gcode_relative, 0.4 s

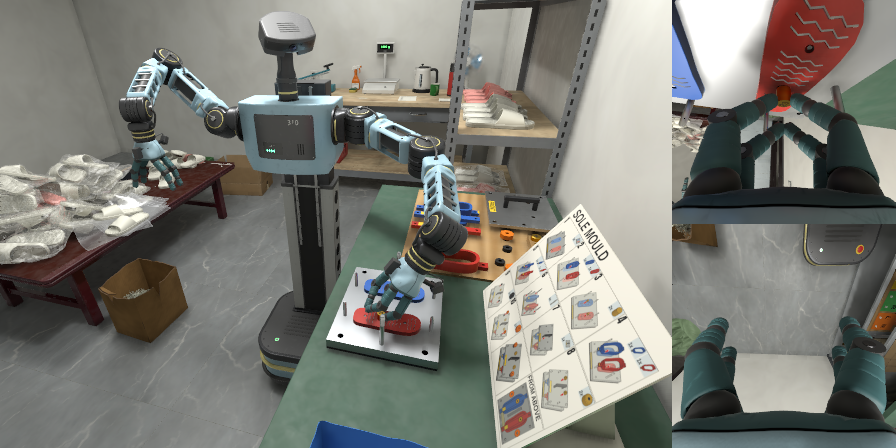R 303 -360 197, 0 0 -100, 0 100 0, 112, tips 19 -66 131, 19 66 131, -19 66 131, -19 -66 131. L 589 363 65, 17 -55 -82, 96 29 1, 10, tips 19 13 130, 19 -13 130, -19 -5 130, -19 6 130. Base. Camera 1185 431 603, -85 -22 -48, -23 97 -3

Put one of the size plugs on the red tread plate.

T2 G91 G1 X-0.6 Y0.4 Z2.5 A0.0 B0.0 C0.0 S10.8
T2 M100 (thumb) 0.1 10.4 3.4
T2 M100 (index) 0.0 -16.0 5.8
T2 M100 (middle) 0.0 -14.6 6.7
T2 M100 (ring) 0.0 15.2 6.6
